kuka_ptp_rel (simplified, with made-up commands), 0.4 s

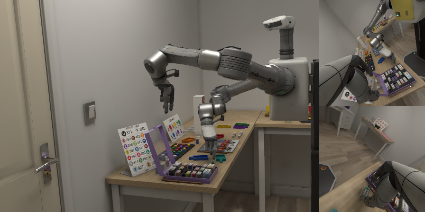R joints 65 26 -82 119 70 -51 -8, 399 130 69, 0 0 -100, -35 94 0, 29, tips 13 19 134, 16 82 135, 7 47 80, -11 43 71. L joints 72 95 -58 107 136 -75 -58, 523 393 346, 1 0 -100, -8 100 0, 29, tips 14 -20 134, 17 -82 136, 7 -47 80, -11 -43 71. Torso joints 744. Base. Camera -17 1855 609, 37 -92 -16, -93 -36 -6

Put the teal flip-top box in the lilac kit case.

R: PTP_REL {A1 0.16, A2 -0.96, A3 -0.27, A4 -0.93, A5 0.24, A6 0.00, A7 -0.57}
R: GRIP(28.9)
L: PTP_REL {A1 0.04, A2 0.01, A3 0.05, A4 -0.04, A5 0.05, A6 -0.08, A7 0.03}
